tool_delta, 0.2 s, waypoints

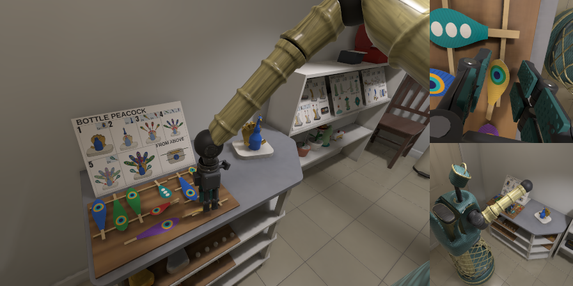R 1 544 470, 2 100 -5, 34 -6 -94, 36. Base. Camera 1376, 2 54 84, 100 -4 0

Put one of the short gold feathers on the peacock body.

R500500500 B500500500
